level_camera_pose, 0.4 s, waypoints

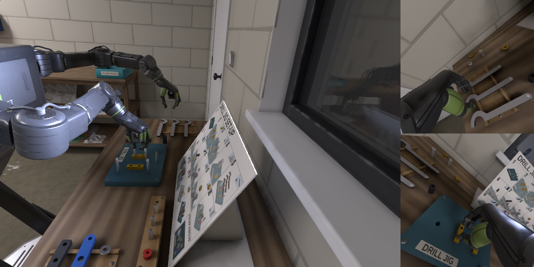R -209 404 725, -1 100 0, 100 1 6, 16, tips 14 32 124, 24 62 125, 6 62 126, -10 40 66, -21 39 59. L -133 354 1056, 0 100 0, -100 0 -6, 26, tips 15 -26 124, 24 -67 126, 6 -68 126, -10 -40 66, -21 -39 60. Base. Camera 478, 2 43 90, 100 -6 0
R448601431499600500600501506016t500500500i500500500m500500500r500500500l500500500 L467589514500600500400500494026t500500500i500500500m500500500r500500500l500500500 B500500500

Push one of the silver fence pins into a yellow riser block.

R449594430500600501600500506024t501494501i500503500m500503500 L467589514499600500400499495026m501500500r500500499l500499499
